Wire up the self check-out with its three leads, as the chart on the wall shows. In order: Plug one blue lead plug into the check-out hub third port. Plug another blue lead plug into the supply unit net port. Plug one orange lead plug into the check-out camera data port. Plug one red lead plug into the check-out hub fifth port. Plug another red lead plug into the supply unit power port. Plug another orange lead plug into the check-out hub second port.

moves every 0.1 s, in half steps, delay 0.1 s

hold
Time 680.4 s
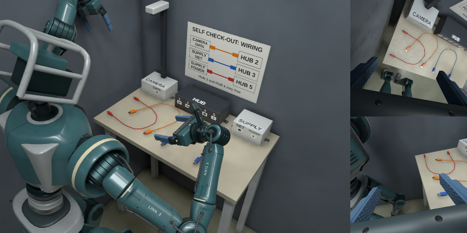C540 R499667441428539558561495579110e518692353 L425624550531594512587477457110e411595471

Le491494498
Le480486496
Le474482494
Le471482494
hold
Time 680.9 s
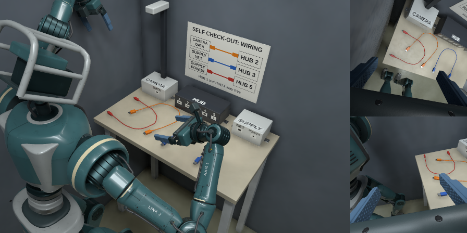C540 R499667441428539558561495579110e518692353 L425624550530594512587477457110e408593471

hold
hold
hold
B501498498
B502494496
B503489493
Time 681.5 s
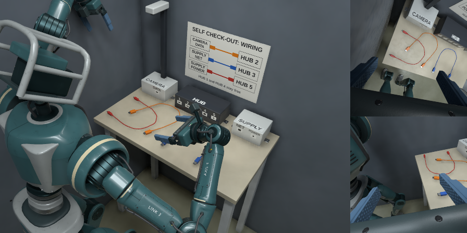C540 R499667441428539558561495579110e518692353 L425624550531594512587477457110e406591470

B504485490
B505481487
B505478484
B506475482
B507472481
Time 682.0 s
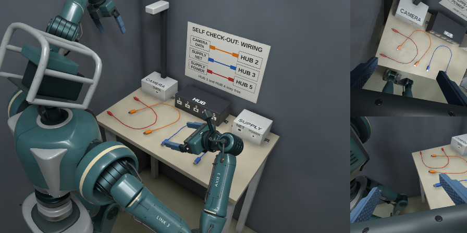C540 R510667431431539561565495576110e524692344 L442624543531594510585477452110e417591466

B508469479
B509467477
B509466476
B509464475
B509463474
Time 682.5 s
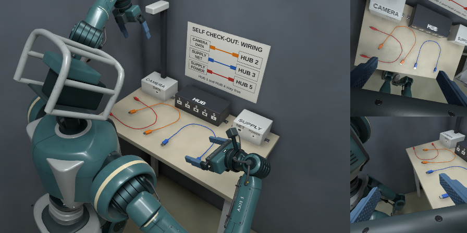C540 R528667413437539567571495570110e534692326 L470624531532594508580477445110e437591456

B509463474
B509463474
B509463474
B509464475
B509466476
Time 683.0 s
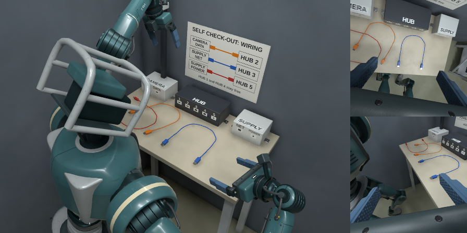C540 R546667390444539573578495562110e543692303 L500624514532594504574477437110e461591443

B509468478
B508470479
B507473481
B506476483
B505479486
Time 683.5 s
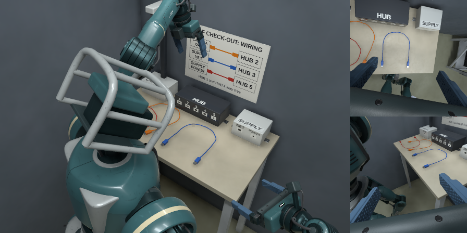C540 R560667371450538578583495556110e550692283 L524624497533595502569477431110e479591429

B504483488
B504487491
B503491493
B502494496
hold
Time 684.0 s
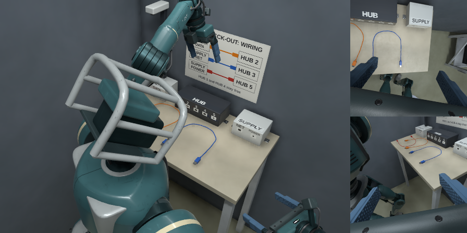C540 R565667362453539579585495553110e552692273 L534624489533595500566477429110e488591422

hold
hold
hold
L500502500
L497504503499496502500
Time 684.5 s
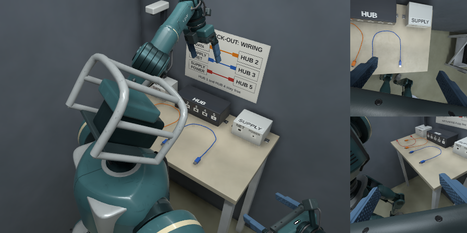C540 R565667361453539579585495553110e553692272 L534624489533594500566477429110e489591422

L494506508497494500500
L491510511496492499500e508504506
L490512512494490501500e513508506
L487514515493486502500e514508509
L483516517492484501500e514508509
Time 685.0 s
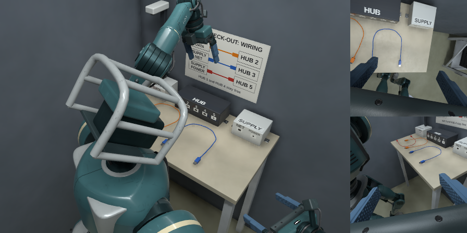C540 R565667361453539579585495553110e553692272 L532626492532595499572475435110e490592423

L481520520492482501500e517510511
L479522522492480501500e518514512
L478522523492476501500e520516514
L474522525492474501500e521516515
L468522526490472500500e523518516
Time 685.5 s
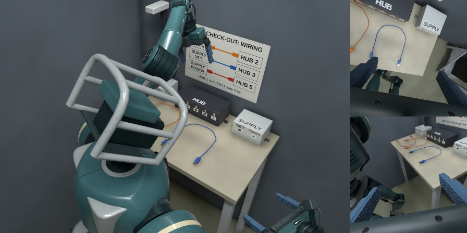C540 R565667361453539579585495553110e553692272 L526632498532595498583470453110e495596426

L468522526490470500500e524520517
L467520527493468499500e526522516
L466518526493466499500e527526517
L464516528494466498500e529528518
L463514526497464497500e529530518
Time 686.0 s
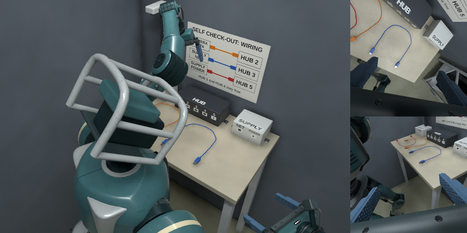C540 R565667361453539579585495553110e553692272 L517637505534594500593466483110e502601431

L461510525500464497500e530534517
L464504522501464496500e529538518
L464500522503462497500e529540518
L465496520505462497500e529542518
L469490516509464495500e529544516
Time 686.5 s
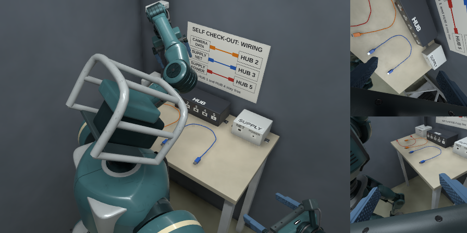C540 R565667361453539579585495553110e553692272 L507639511535593514591463516110e510611436

L473486511514466493500e529548516
L477480509516468493500e529552516
L481474505518472494500e526554516
L484470500523478501500e521554515
L484464497527486514500e520554514
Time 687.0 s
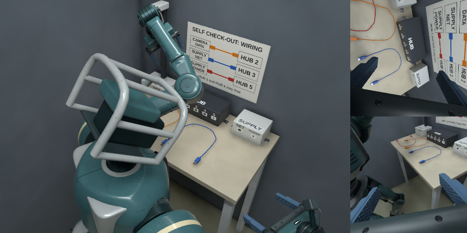C540 R565667361453539579585495553110e553692272 L500633513533586538581453536110e517625440

L478460492528498536500e515550520
L469454490526508560500e509546523
L465448486522514580500e507544524
L465440476513512594500e503540528
L474434466507508599500e502544525
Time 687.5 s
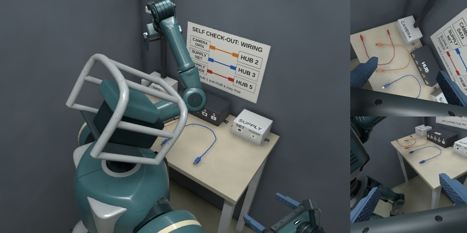C540 R565667361453539579585495553110e553692272 L492620510490581558597494525110e521638445

L484432456503502601500e500548528
L484426450504484599500e496554533
L472416449515456595500e487556551
L464400447537430590500e472564572
L476390434560418588500e453568588
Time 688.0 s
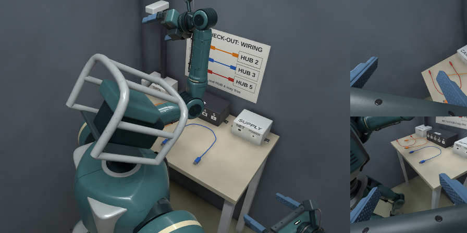C540 R565667361453539579585495553110e553692272 L487601498426540553564567538110e520652455

L513396418567420591500
L547418402561420589500
L560452389550414577500
L550486386536408553500
L537512388528404526500
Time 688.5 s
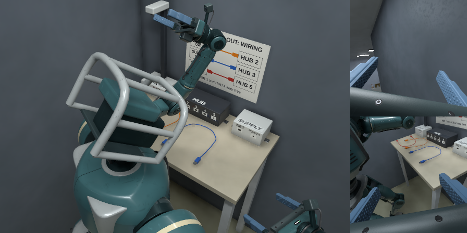C540 R565667361453539579585495553110e552691272 L496578470418450470449537578110e503668478

L537532396528402507500
L545548410529404496500
L560564427536410488500
L576582438542416483500
L593604444549430481500e440482529
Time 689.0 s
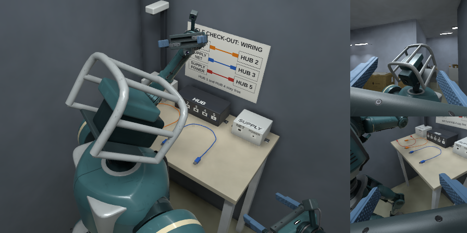C540 R565667361453539579585495553110e552691272 L511592446477468408404523516110e482671493

L596622447555452480500e461476519
L585628453555474483500e488474508
L570626462554490488500e504476501
L556624473553498489500e504472501
L543622486550502492500e502474501
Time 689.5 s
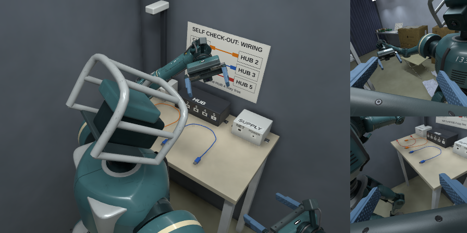C540 R565667361453539579585495553110e553692272 L534626434505518402407536502110e474666497

L533620498549504494500e506478499
L525616508546506494500e506480499
L519610515544508497500e503482500
L511602522541510497500e502478501
L503594528540514499500e500482500
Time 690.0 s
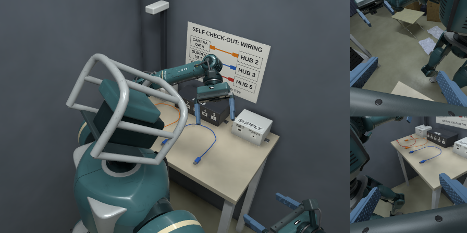C540 R565667361453539579585495553110e553692272 L541656435502555416409536521110e475660497

L498586534537514499500e504484498
L496580536534514502500e497482500
L492572538530514504500e497484500
L491562539529514503500e497488500
L488556540527512504500e497488500
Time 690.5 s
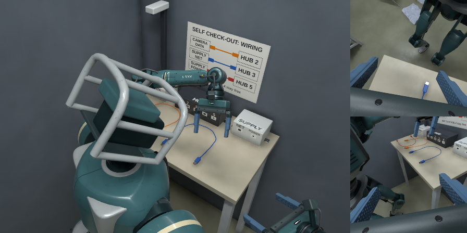C540 R565667361453539579585495553110e552692272 L540681446490581442414522546110e475656497

L487548538523512506500e497488500
L486542535519512505500e497490500
L487534531517510504500e497492500
L487528528516510506500e497494500
L490524525515508504500e497494500
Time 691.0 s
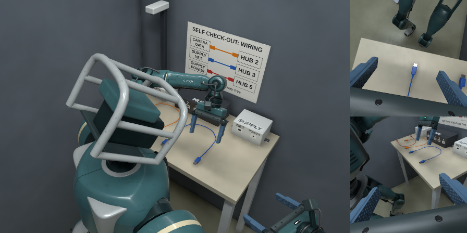C540 R565667361453539579585495553110e553692272 L536693456480590460419508558110e475653497

L491520521510506503500e500498500
L492514516507506504500e497496500
L495510512506504502500
L498504506
hold
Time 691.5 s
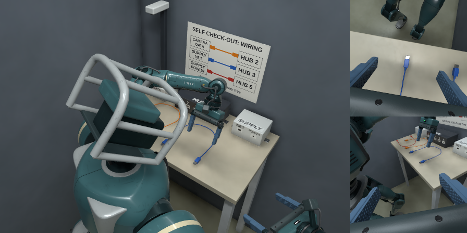C540 R565667361453539579585495553110e553692272 L534697460476592469422501563110e475652497

hold
L500500500
hold
L500502500500500500460
L500516500500500500460
L500536500500500500460
L500560500
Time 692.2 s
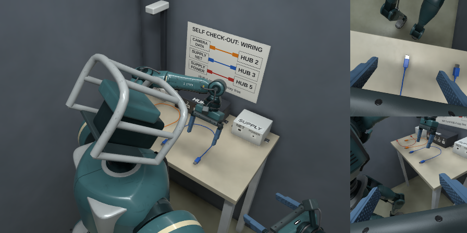C540 R565667361453539579585495553110e553692272 L534700461475592469422500563110e475652497

L500578500
L500572500
L500554500500500500460
L501530498500500500460
L500510500501500498460
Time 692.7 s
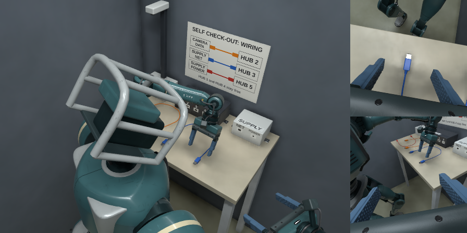C540 R565667361453539579585495553110e553692272 L533717461475592469422500563082e475660497

L500500500501500498460
L500498500500500500467
hold
hold
hold
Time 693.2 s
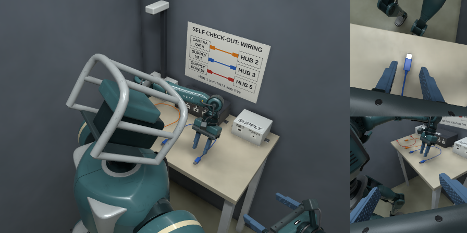C540 R565667361453539579585495553110e553692272 L533718460475592469422500563042e475660497

L500514500500498500492
L500528500
L497542500500496500500e497510500
L497552500500494500500
L497550500
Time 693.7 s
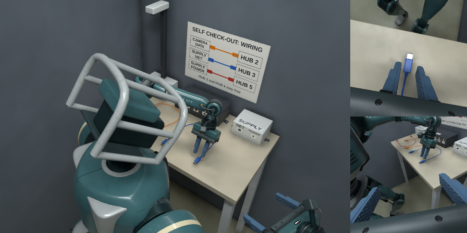C540 R565667361453539579585495553110e553691272 L533725460476592469421500561028e475662497

L498540499
L500524500
L500514500
hold
hold
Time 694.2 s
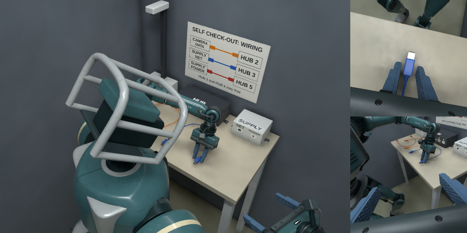C540 R565667361453539579585495553110e552691272 L533732460476592469420500560028e475666496

L500504500500500500472
hold
hold
hold
hold
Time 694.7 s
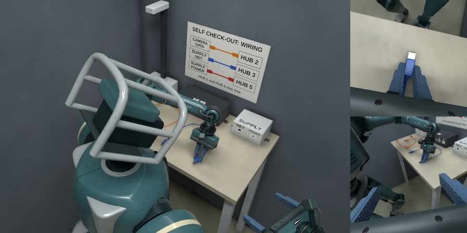C540 R565667361453539579585495553110e552691272 L533732461476592469420499560015e475666496

hold
L501498498498498499500
L503490497498496499500
L501480498500492500500
L500472500500486500500
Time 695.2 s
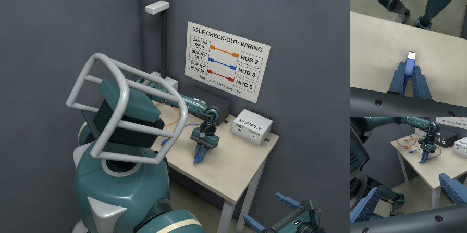C540 R565667361453539579585495553110e552691272 L533731460477592468419500559015e475666497

L500468500500478500500
L502466501499470502500
L503468503499466502500
L502472507500464500500
L501474511500464500500
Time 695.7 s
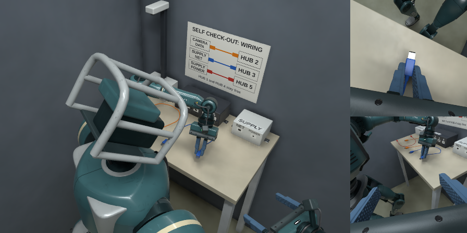C540 R565667361453539579585495553110e552691272 L534722461486592463407500536015e470663498

L501474514500464500500
L501474514500464500500e471484507
L500476516500464500500e468482507
L499476517500464500500
L499476517499464502500
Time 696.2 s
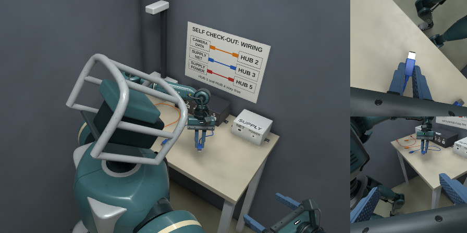C540 R565667361453539579585495553110e553692272 L534715465500592461400500501015e461659500

L500478518498464499500
L500480518500464500500
L499484523500462500500
L498490527500464500500
L497496529500464500500
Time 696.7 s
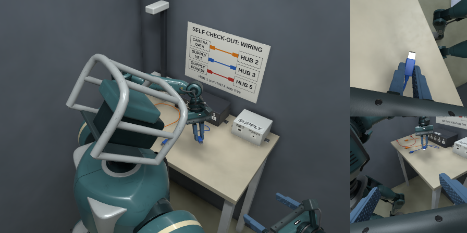C540 R565667361453539579585495553110e553692272 L534710470512592462405500469015e453657501

L496500530500464500500
L496500530500464500500
L496500530500464500500
L497500532500464500500
L496500533500464500500
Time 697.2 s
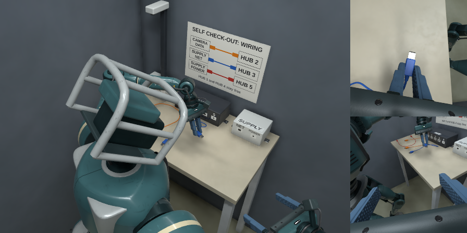C540 R565667361453539579585495553110e553692272 L532710478524592469421500438015e444657501

L495500532500462500500
L495500532500462500500
L496500533500464500500
L496500533500464500500
L495500532500464500500
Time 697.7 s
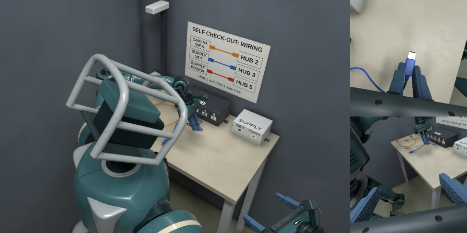C540 R565667361453539579585495553110e553692272 L531710488534592481451500413015e438658500

L495500532500464500500
L493500533500464500500
L493500533500464500500e487492494
L495500532500464500500
L493500533500464500500
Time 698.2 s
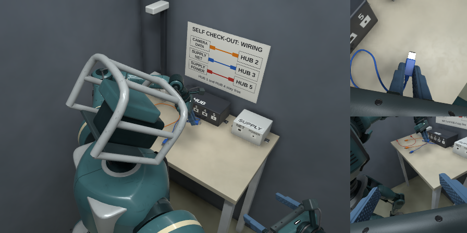C540 R565667361453539579585495553110e553692272 L529710497539592494485500401015e433657500

L493502533500464500500
L493500533500464500500
L492498532500462500500
L492500532500462500500
L493502533502464501500
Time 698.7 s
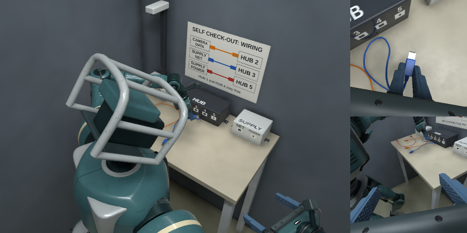C540 R565667361453539579585495553110e553692272 L527710506539592508521500402015e431657499

L493504533502464501500
L494508529500464500500
L496512527500464500500
L497514529500464500500
L497516529500464500500
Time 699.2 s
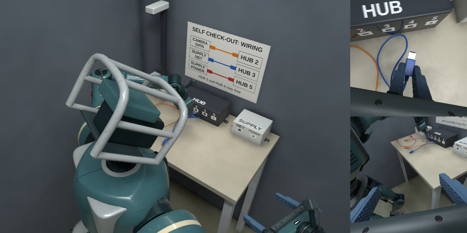C540 R565667361453539579585495553110e553692272 L526711514534592520550500413015e432657499

L496518527500464500500
L497520526500466500500
L500522526500470500500
L504524524500476500500
L505526519500484500500e517500504
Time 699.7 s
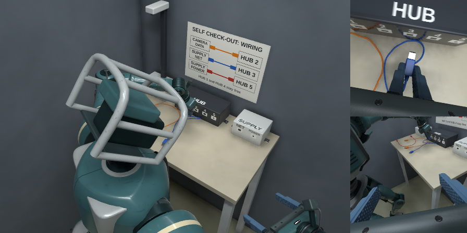C540 R565667361453539579585495553110e553692272 L525717522525592531577500436015e436658500

L507524516500492500500e515498504
L505518512
L505514507
hold
L500502500
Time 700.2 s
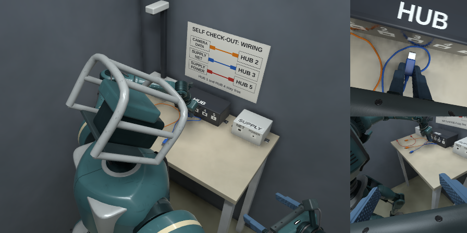C540 R565667361453539579585495553110e553692272 L526723526523592532580500441015e440659501

hold
hold
L505500507500498500500
L510500513
L511500515
L511500515
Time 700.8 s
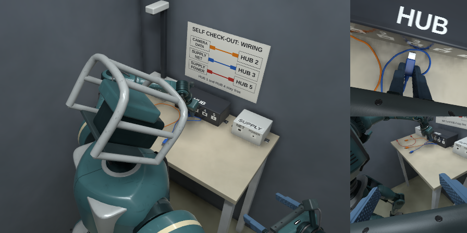C540 R565667361453539579585495553110e553692272 L528723528523592532581500441015e441659501

L511500512
L508500509
L505500507
L503502505
L503502503
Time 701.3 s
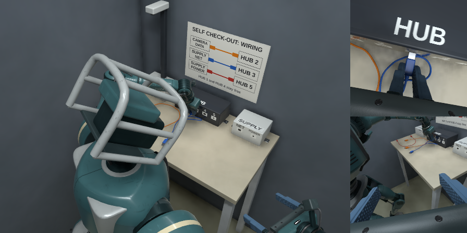C540 R565667361453539579585495553110e553692272 L530723530523592532581500441015e444659501

L503502505
L507502511
L511502515
L512502517
L512502517
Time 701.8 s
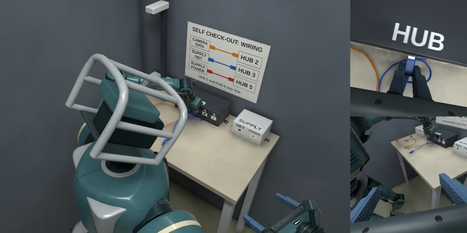C540 R565667361453539579585495553110e553692272 L531723532523592532581500441015e446659501

L512504517
hold
L504504508
L500504503
L498504499
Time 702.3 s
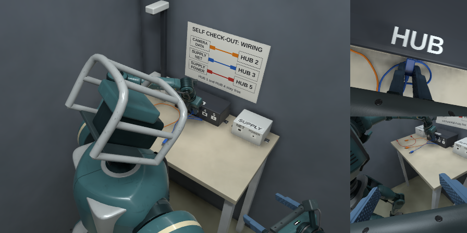C540 R565667361453539579585495553110e553692272 L532723533523592532581501441015e447659501

L497502497
hold
hold
L498502499497500500517
L500502500
L499498502500500500500
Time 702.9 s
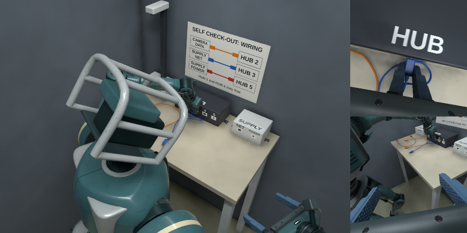C540 R565667361453539579585495553110e553692272 L531723533523592532581500441017e446660501

L500492500
L497482495
L492472491499500502504
L487464484497504503500
L483464476495510503500
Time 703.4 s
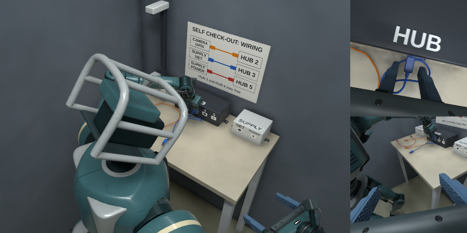C540 R565667361453539579585495553110e553692272 L531719532523592532581500441036e445659501

L479472469491516505500
L472480464488522508500
L471490460487526510500
L469498459484528510500
L469500459483530512500
